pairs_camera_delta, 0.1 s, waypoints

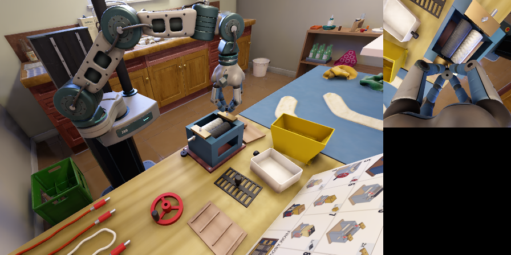R 132 -80 666, 10 80 60, -47 -49 73, 20, tips 0 -19 156, 20 0 157, 0 19 157, -19 0 157. Base. Camera 524, -10 -80 -60

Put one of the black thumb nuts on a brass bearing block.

position x=+1 y=+6 z=+2 rotation rx=-0.1 ry=+0.2 rz=+0.0 grip=-15 thumb thumb_x=+0 thumb_y=+17 thumb_z=-10 index index_x=-28 index_y=+0 index_z=-17 middle middle_x=+0 middle_y=-28 middle_z=-18 ring ring_x=+27 ring_y=+0 ring_z=-17 | base forward=+0 left=+0 turn_left=+0.1
